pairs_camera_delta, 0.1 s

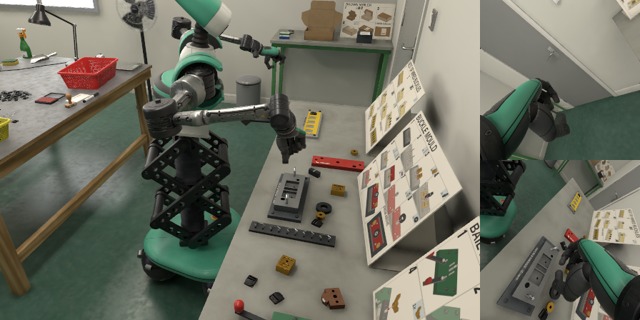R 145 5 1142, 15 91 39, 28 -41 87, 3, tips 18 34 106, 19 60 108, 6 44 74, -10 40 67, -21 39 60. L 196 -492 2002, 36 63 69, -91 40 10, 14, tips 17 -27 106, 17 -67 108, 6 -44 74, -10 -40 66, -21 -39 60. Base. Camera 731, -1 -86 -51

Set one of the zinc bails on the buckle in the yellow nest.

R: position x=-23 y=+34 z=-31 rotation rx=-0.6 ry=-0.2 rz=+0.5 grip=+1 thumb thumb_x=+0 thumb_y=+0 thumb_z=+0 index index_x=+0 index_y=+0 index_z=+0 middle middle_x=+0 middle_y=+0 middle_z=+0 ring ring_x=+0 ring_y=-1 ring_z=+0 little little_x=+0 little_y=-1 little_z=-1 | L: position x=+0 y=+0 z=+0 grip=+1 thumb thumb_x=+0 thumb_y=+0 thumb_z=+0 index index_x=+0 index_y=-1 index_z=+0 middle middle_x=+0 middle_y=+0 middle_z=-1 ring ring_x=+0 ring_y=+0 ring_z=+0 little little_x=+0 little_y=+0 little_z=+0
